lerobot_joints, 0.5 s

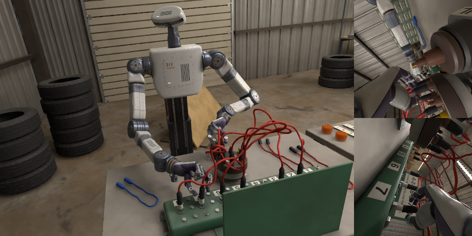R joints 29 7 -25 64 107 -22 -162, 735 -35 114, 97 9 -21, -4 97 23, 32, tips 15 23 125, 24 70 125, 6 71 125, -10 40 66, -21 39 58. L joints -3 40 -35 126 -15 -22 -31, 491 119 159, 96 9 -26, -12 99 -9, 24, tips 15 -27 124, 23 -66 126, 7 -67 125, -10 -41 65, -21 -39 59. Torso joints 821. Base. Camera 1413 -164 674, -92 9 -37, 14 99 -9
{"right_j1.pos": 29.0, "right_j2.pos": 7.0, "right_j3.pos": -25.5, "right_j4.pos": 64.0, "right_j5.pos": 107.0, "right_j6.pos": -21.9, "right_j7.pos": -161.6, "right_grip.pos": 34, "right_thumb_x.pos": 14.7, "right_thumb_y.pos": 23.2, "right_thumb_z.pos": 124.5, "right_index_x.pos": 23.6, "right_index_y.pos": 70.4, "right_index_z.pos": 125.2, "right_middle_x.pos": 6.5, "right_middle_y.pos": 70.7, "right_middle_z.pos": 125.3, "right_ring_x.pos": -9.9, "right_ring_y.pos": 40.1, "right_ring_z.pos": 65.8, "right_little_x.pos": -21.5, "right_little_y.pos": 39.3, "right_little_z.pos": 58.5, "left_j1.pos": -2.9, "left_j2.pos": 40.4, "left_j3.pos": -35.0, "left_j4.pos": 126.4, "left_j5.pos": -15.3, "left_j6.pos": -22.2, "left_j7.pos": -31.1, "left_grip.pos": 25, "left_thumb_x.pos": 15.0, "left_thumb_y.pos": -27.3, "left_thumb_z.pos": 124.3, "left_index_x.pos": 23.3, "left_index_y.pos": -66.3, "left_index_z.pos": 125.5, "left_middle_x.pos": 6.7, "left_middle_y.pos": -66.6, "left_middle_z.pos": 125.1, "left_ring_x.pos": -9.9, "left_ring_y.pos": -41.0, "left_ring_z.pos": 65.2, "left_little_x.pos": -21.2, "left_little_y.pos": -38.6, "left_little_z.pos": 59.4, "t1.pos": 820.7, "forward.pos": 0.0, "left.pos": 0.0, "turn_left.pos": 0.0}

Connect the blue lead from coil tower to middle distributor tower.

{"right_j1.pos": 39.9, "right_j2.pos": 32.9, "right_j3.pos": -53.4, "right_j4.pos": 83.4, "right_j5.pos": 87.6, "right_j6.pos": -18.4, "right_j7.pos": -106.4, "right_grip.pos": 33, "right_thumb_x.pos": 14.4, "right_thumb_y.pos": 23.4, "right_thumb_z.pos": 124.6, "right_index_x.pos": 24.4, "right_index_y.pos": 70.7, "right_index_z.pos": 125.3, "right_middle_x.pos": 6.4, "right_middle_y.pos": 70.6, "right_middle_z.pos": 125.3, "right_ring_x.pos": -9.9, "right_ring_y.pos": 40.1, "right_ring_z.pos": 65.7, "right_little_x.pos": -21.3, "right_little_y.pos": 39.3, "right_little_z.pos": 58.9, "left_j1.pos": 3.5, "left_j2.pos": 32.7, "left_j3.pos": -42.2, "left_j4.pos": 135.5, "left_j5.pos": -6.9, "left_j6.pos": -46.8, "left_j7.pos": -31.3, "left_grip.pos": 25, "left_thumb_x.pos": 15.3, "left_thumb_y.pos": -26.5, "left_thumb_z.pos": 124.4, "left_index_x.pos": 23.3, "left_index_y.pos": -66.2, "left_index_z.pos": 125.6, "left_middle_x.pos": 6.7, "left_middle_y.pos": -66.6, "left_middle_z.pos": 125.2, "left_ring_x.pos": -9.9, "left_ring_y.pos": -40.2, "left_ring_z.pos": 66.0, "left_little_x.pos": -21.1, "left_little_y.pos": -38.8, "left_little_z.pos": 58.6, "t1.pos": 820.1, "forward.pos": 0.0, "left.pos": -0.1, "turn_left.pos": 0.0}
